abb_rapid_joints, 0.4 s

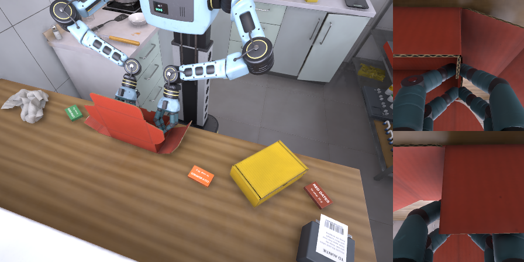R joints 74 32 -122 114 9 -73 24, 467 -99 49, 72 1 -69, 0 100 1, 0, tips 18 -6 131, 19 11 131, -19 7 131, -19 -5 130. L joints 70 39 -107 116 23 -72 7, 466 111 65, 59 1 -81, 0 100 0, 0, tips 18 5 130, 19 -9 130, -19 -5 130, -19 6 130. Torso joints 735. Base. Camera 911 418 730, -58 -22 -79, -37 93 1
T_ROB_R: MoveAbsJ [73.9,32.1,-121.5,113.8,8.6,-73.2,24.3], vmax, fine, tool0;
T_ROB_R: g_MoveTo 0.3;
T_ROB_R: Set_thumb [18.3,-5.9,131.1];
T_ROB_R: Set_index [18.6,10.5,131.1];
T_ROB_R: Set_middle [-18.6,7.1,130.9];
T_ROB_R: Set_ring [-18.6,-5.4,129.6];
T_ROB_L: MoveAbsJ [69.6,39.4,-107.5,116.2,23.0,-71.8,6.7], vmax, fine, tool0;
T_ROB_L: g_MoveTo 0.0;
T_ROB_L: Set_thumb [18.4,4.6,129.9];
T_ROB_L: Set_index [18.6,-8.8,130.0];
T_ROB_L: Set_middle [-18.6,-5.1,130.0];
T_ROB_L: Set_ring [-18.6,5.6,129.9];
Set_torso [734.6];
Set_base [0.0,0.0,0.0];

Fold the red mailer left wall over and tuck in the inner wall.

T_ROB_R: MoveAbsJ [73.8,32.1,-121.5,113.6,9.0,-72.8,24.1], vmax, fine, tool0;
T_ROB_R: g_MoveTo 0.4;
T_ROB_R: Set_thumb [18.4,-3.6,130.1];
T_ROB_R: Set_index [19.6,7.1,129.9];
T_ROB_R: Set_middle [-18.6,6.5,130.9];
T_ROB_R: Set_ring [-18.6,-7.1,130.6];
T_ROB_L: MoveAbsJ [69.1,38.8,-107.6,114.7,22.5,-71.0,6.8], vmax, fine, tool0;
T_ROB_L: g_MoveTo 0.1;
T_ROB_L: Set_thumb [18.5,-6.6,123.9];
T_ROB_L: Set_index [18.6,9.0,120.8];
T_ROB_L: Set_middle [-18.6,10.7,120.7];
T_ROB_L: Set_ring [-18.6,-10.3,120.7];
